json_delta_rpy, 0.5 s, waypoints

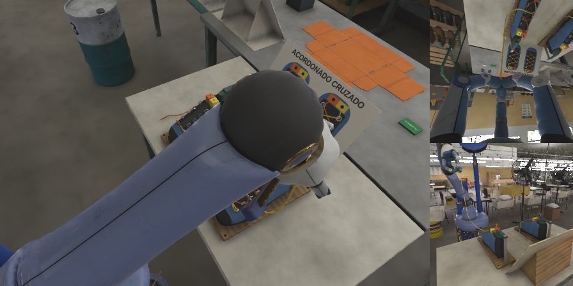R 527 -134 491, 56 16 -82, 13 95 28, 0, tips 0 -9 133, 8 5 133, -5 3 131. Base. Camera 279 -277 856, 31 53 -79, 86 -50 0

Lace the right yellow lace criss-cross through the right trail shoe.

{"arm": {"position": {"x": 67.2, "y": 17.5, "z": -140.2}, "rotation": {"roll": -0.6, "pitch": 9.5, "yaw": -8.7}, "thumb": {"thumb_x": 0.0, "thumb_y": 5.0, "thumb_z": -3.1}, "index": {"index_x": -7.0, "index_y": -5.0, "index_z": -6.0}, "middle": {"middle_x": 4.5, "middle_y": -2.5, "middle_z": -3.5}}, "base": {"forward": 0.0, "left": 0.1, "turn_left": 0.0}}
